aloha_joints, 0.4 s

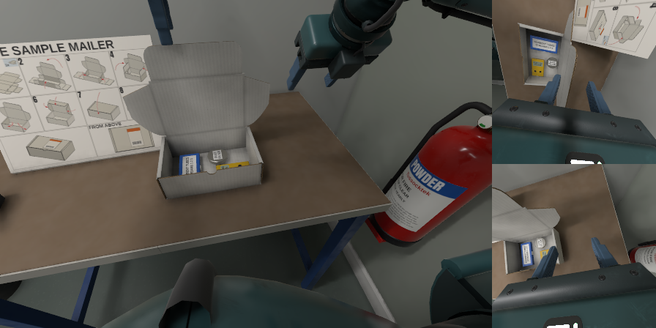R joints 118 56 -88 123 -96 89 -113, 455 -209 1048, 60 -1 -80, -1 -100 0, 64. L joints 121 0 -96 39 -73 101 -52, 583 41 1112, 21 0 -98, 98 -1 21, 50. Torso joints 275. Base. Head -11 45. Camera 109 -16 1205, 70 -14 -70, -20 -98 0
[2.104, 0.007, -1.678, 0.677, -1.282, 1.758, -0.903, 0.45, 2.067, 0.979, -1.532, 2.145, -1.683, 1.554, -1.967, 0.59, 0.275, 0.000, 0.000, 0.000, -0.200, 0.780]

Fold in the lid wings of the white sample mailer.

[2.051, 0.131, -1.697, 0.972, -1.287, 1.655, -0.749, 0.27, 2.068, 0.980, -1.531, 2.146, -1.682, 1.554, -1.967, 0.59, 0.275, 0.000, 0.000, 0.000, -0.200, 0.780]
